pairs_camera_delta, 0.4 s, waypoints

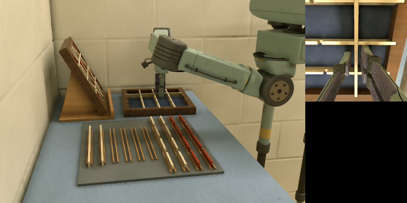R 36 -41 1445, -1 95 32, -12 -32 94, 18. Base. Camera 1281, 0 -95 -32

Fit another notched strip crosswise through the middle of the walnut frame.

position x=+0 y=-7 z=-4 grip=-1 | base forward=+0 left=+0 turn_left=+0.0
